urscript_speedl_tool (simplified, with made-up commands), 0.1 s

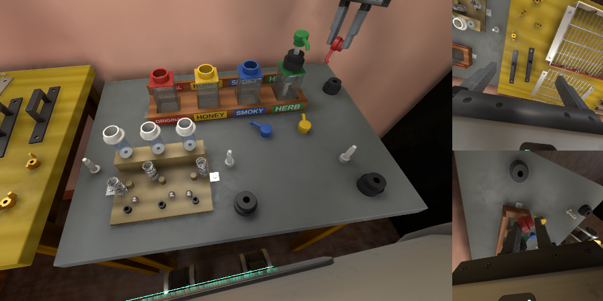R 261 254 476, -13 95 -29, 65 -14 -75, 26. L -439 105 220, 0 100 0, -98 0 -20, 110. Base. Head -11 56. Camera 1211, 0 83 56, 100 0 0

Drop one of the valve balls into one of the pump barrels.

right: speedl(in_tool([0.002, 0.105, 0.065, 0.25, -0.69, 0.81]), a=5)
right: rq_move(202)
left: speedl(in_tool([0.000, 0.000, 0.000, 0.00, 0.00, 0.00]), a=5)
left: rq_move(0)
set_base([0.000, 0.000, 0.00])
set_head([0.00, 0.00])
